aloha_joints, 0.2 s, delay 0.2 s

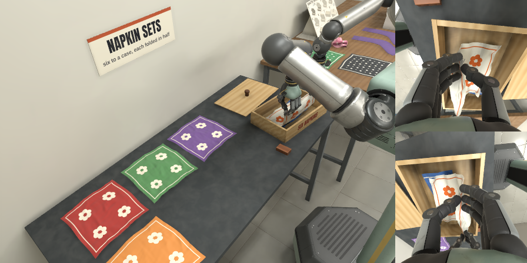R joints 127 27 -119 118 -65 24 -2, 457 -119 148, 0 0 -100, -100 0 0, 0, tips 0 -9 144, 23 6 146, 0 8 146, -23 6 145. L joints 123 19 -119 114 -62 21 3, 460 68 122, 0 -1 -100, 100 0 0, 0, tips 0 8 144, 23 -6 146, 0 -10 146, -23 -6 145. Torso joints 652. Base. Camera -154 1029 934, 63 -44 -64, -63 -77 -9
[2.152, 0.331, -2.069, 1.997, -1.076, 0.373, 0.054, 0.00, 0.000, 0.008, 0.144, 0.023, -0.006, 0.146, 0.000, -0.010, 0.146, -0.023, -0.006, 0.145, 2.223, 0.467, -2.085, 2.063, -1.132, 0.413, -0.030, 0.00, 0.000, -0.009, 0.144, 0.023, 0.006, 0.146, 0.000, 0.008, 0.146, -0.023, 0.006, 0.145, 0.652, 0.000, 0.000, 0.000]

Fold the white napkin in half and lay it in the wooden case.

[2.146, 0.337, -2.065, 2.025, -1.074, 0.358, 0.074, 0.00, 0.000, 0.004, 0.142, 0.023, -0.006, 0.145, 0.000, -0.001, 0.142, -0.023, -0.006, 0.145, 2.216, 0.473, -2.080, 2.088, -1.129, 0.398, -0.010, 0.00, 0.000, -0.004, 0.143, 0.023, 0.006, 0.145, 0.000, 0.003, 0.144, -0.023, 0.006, 0.145, 0.652, 0.000, 0.000, 0.000]
